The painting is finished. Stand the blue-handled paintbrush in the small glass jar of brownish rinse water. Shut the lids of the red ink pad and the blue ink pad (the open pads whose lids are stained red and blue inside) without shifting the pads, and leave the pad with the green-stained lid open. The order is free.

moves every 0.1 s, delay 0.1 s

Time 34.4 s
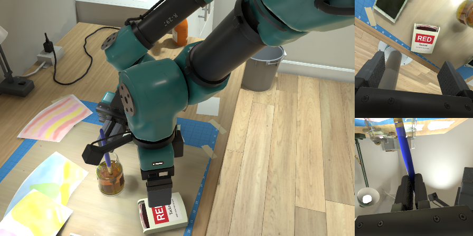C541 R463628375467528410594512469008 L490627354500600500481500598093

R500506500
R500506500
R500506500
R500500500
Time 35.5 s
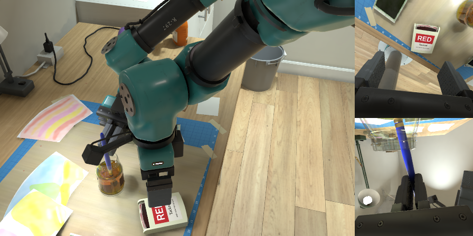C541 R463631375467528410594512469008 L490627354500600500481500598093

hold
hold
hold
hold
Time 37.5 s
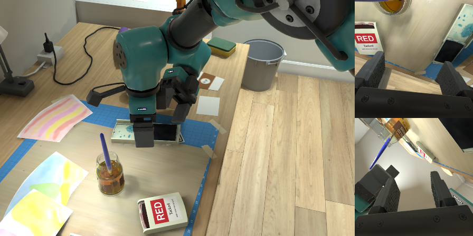C541 R496644420471536411554583516056 L482636401500600500497500600093

R526520525511490522500 L491514554500505500500
R521517521509492518500 L493513544500504500500
R515512516507494513500 L495510531501503501500
R508506509504497508500 L497506517
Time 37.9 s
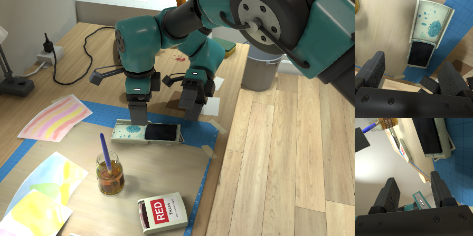C541 R507653431471539413521592534056 L478642425500600500505500600093

R503502503 L498502506
L499500501500500500500
hold
L500501500500500500497
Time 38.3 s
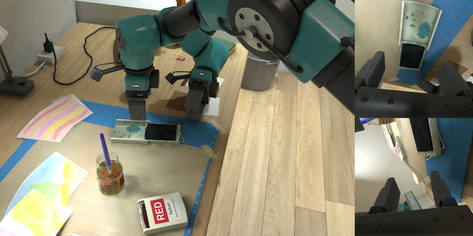C541 R509654434470540413513592538056 L477644429499600500506500600093

R499503497 L491506501500500500496
R498506493 L479514502
R497508491 L467523503500501500500
R496508490 L458530505
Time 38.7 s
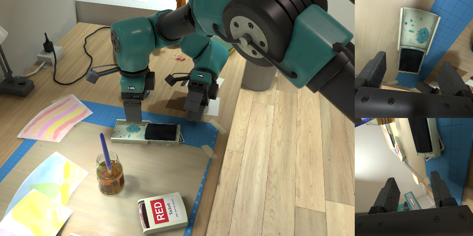C541 R509656432471540413513592538056 L473647430500600500506500600089

R496506491 L461533504
R496504493 L469534503
R497502495 L482529502
R497502495 L493527502500500501497
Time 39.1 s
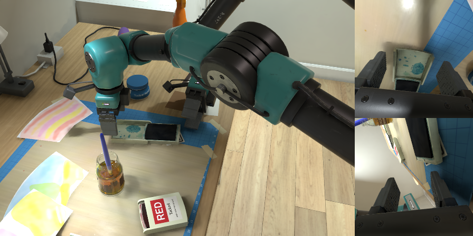C541 R507658428471540413513592538056 L457660431500600500507500600089

R498501497 L498517501
R499500499 L500507500
L500500500500500500497
hold
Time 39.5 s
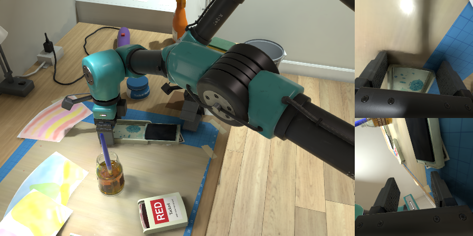C541 R507659427471540413513592538056 L455668431499600500507500600086

L500500500500500500497
hold
L500500500500500500497
hold
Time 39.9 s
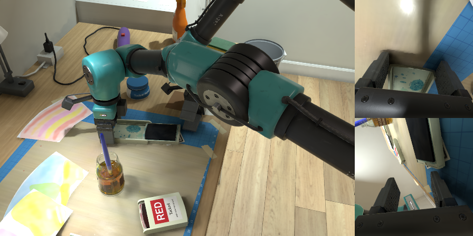C541 R507659427471540413513592538056 L455668431499600500507500600081

hold
R499500500 L500498500501500502496
R498500500 L500494500501500505509
L500491500501500510500
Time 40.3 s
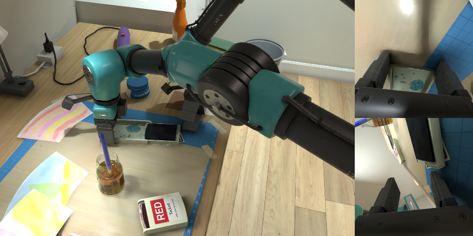C541 R506659427471540413513592538056 L455668431498600500507500600080

L501488500501500513500
L503485499501500514509
L505483499501500514500
L507482500501501510509
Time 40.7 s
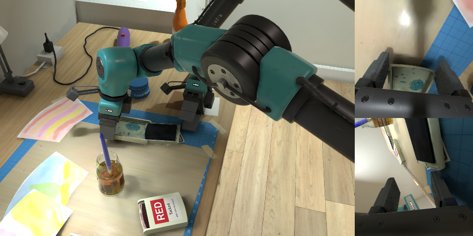C541 R506659427471540413513592538056 L455663431480598501507500600080

L509483500501501505500
L511483499500500499509
L514483499499499495509
L517484499499500492500
